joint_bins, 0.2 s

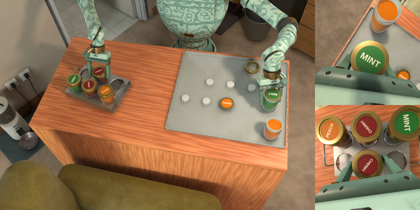R joints 132 56 -124 95 -111 70 22, 620 -362 85, 43 -2 -90, -5 -100 0, 83. L joints 85 57 -56 82 96 -108 -107, 635 450 84, 39 15 -91, 34 -94 -1, 68. Torso joints 236. Base. Camera 1493 249 1297, -51 -20 -84, -23 97 -9

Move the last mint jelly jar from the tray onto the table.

128 128 128 128 128 128 128 207 125 132 126 157 135 123 143 129 128 128 128 128
